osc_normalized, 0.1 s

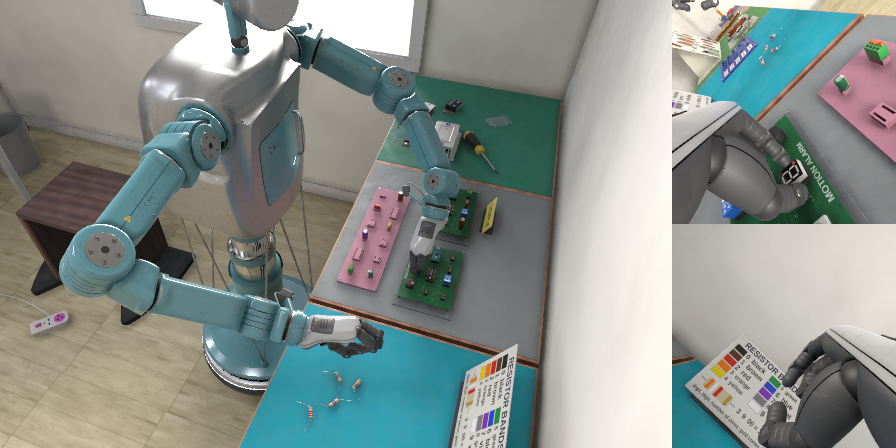R 482 -410 160, 61 10 -79, 78 14 61, 10, tips 17 29 107, 18 65 108, 6 43 74. L 507 -51 15, 1 -2 -100, 1 100 -2, 9, tips 16 -30 124, 16 -63 126, 7 -45 62. Base. Camera 594 -904 1020, -23 66 -72, 94 33 0

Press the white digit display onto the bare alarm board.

[0.000, 0.000, 0.000, 0.000, 0.000, 0.000, 0.79, 0.000, 0.000, 0.000, 0.000, 0.000, 0.000, 0.000, 0.000, 0.000, 0.000, 0.000, 0.000, 0.000, 0.000, 0.000, 0.72, 0.000, 0.000, 0.000, 0.000, 0.000, 0.000, 0.000, 0.000, 0.000, 0.000, 0.000, 0.000]
